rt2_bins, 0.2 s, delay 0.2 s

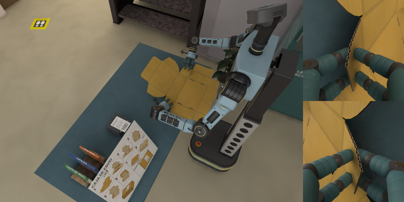R 446 -176 822, -8 77 -63, 50 -52 -69, 0, tips 19 -6 127, 19 7 128, -19 6 128, -19 -8 129. L 433 193 824, -2 -78 -63, -47 -55 69, 0, tips 19 6 128, 19 -7 129, -19 -6 129, -19 8 129. Base. Camera 108 932 2121, 29 -46 -84, -88 -48 -4

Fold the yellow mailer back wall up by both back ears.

0 123 127 129 138 103 135 255 128 128 128 128 128 128 128 128 128 128 129 127 124 128 129 119 103 119 255 128 128 128 128 128 128 128 128 128 128 128 128 128 128 128
